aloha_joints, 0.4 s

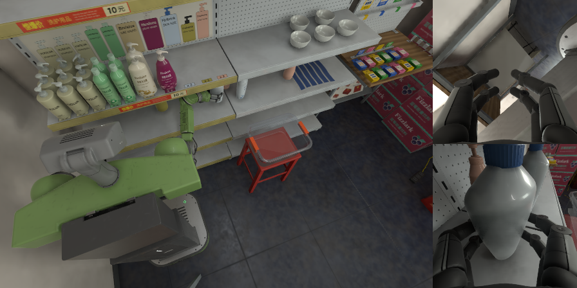R joints 18 21 17 72 -30 -79 166, 628 -570 816, 31 -87 -38, -94 -33 0, 63, tips 18 -37 146, 18 43 146, -18 37 146, -18 -38 146. L joints 1 -20 11 43 109 149 -110, -67 234 452, -97 14 -19, 4 -71 -71, 20, tips 18 18 146, 18 -18 147, -18 -18 147, -18 18 147. Torso joints 516. Base. Camera -272 -237 1863, 44 -16 -88, -35 -94 0
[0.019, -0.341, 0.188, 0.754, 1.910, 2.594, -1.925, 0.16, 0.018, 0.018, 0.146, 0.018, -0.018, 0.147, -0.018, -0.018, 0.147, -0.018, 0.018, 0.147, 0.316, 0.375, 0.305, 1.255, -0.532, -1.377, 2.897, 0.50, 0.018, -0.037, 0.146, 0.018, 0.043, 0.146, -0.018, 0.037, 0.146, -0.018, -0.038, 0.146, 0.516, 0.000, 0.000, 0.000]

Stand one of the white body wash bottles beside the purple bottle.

[0.021, -0.342, 0.186, 0.755, 1.911, 2.590, -1.923, 0.15, 0.018, 0.018, 0.146, 0.018, -0.017, 0.146, -0.018, -0.018, 0.147, -0.018, 0.018, 0.146, 0.283, 0.209, 0.395, 1.451, -0.474, -1.496, 2.863, 0.39, 0.018, -0.010, 0.139, 0.018, -0.002, 0.133, -0.018, -0.007, 0.129, -0.018, 0.004, 0.132, 0.516, 0.000, 0.000, 0.000]
